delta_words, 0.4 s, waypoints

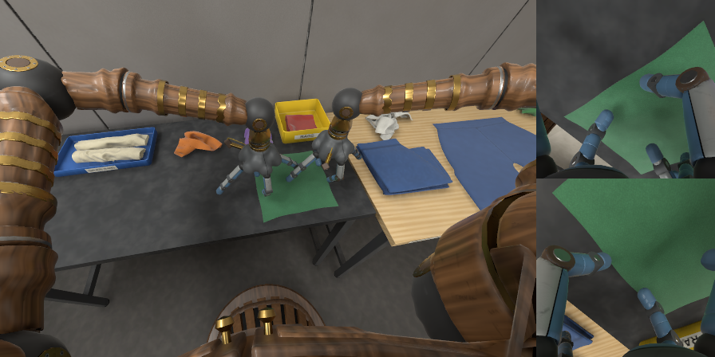R 210 612 478, 0 100 0, -36 0 93, 60, tips 0 -40 179, 146 0 157, 0 40 179, -146 0 157. L -26 603 421, -1 100 -1, -36 1 93, 60, tips 0 39 179, 146 0 158, 0 -40 179, -146 0 157. Base. Head -10 54. Camera 650, 0 81 58, 100 0 0

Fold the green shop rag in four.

R left 2 down 19 tipaway 0t500500500i500500499m500500500r500500499 L left 3 down 27 tipaway 0 open 1t500500500i499500500m500500500r500500500 B500500500
